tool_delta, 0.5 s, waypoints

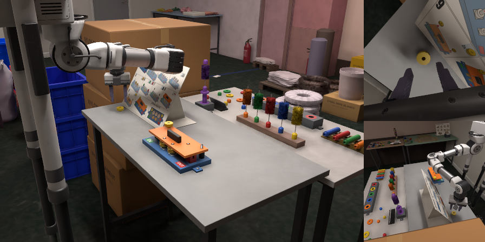R -290 488 1461, 0 100 -1, 100 0 9, 48. Base. Camera 550, 0 38 93, 100 0 0

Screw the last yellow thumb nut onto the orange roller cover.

R511499519500501499500 B500500500
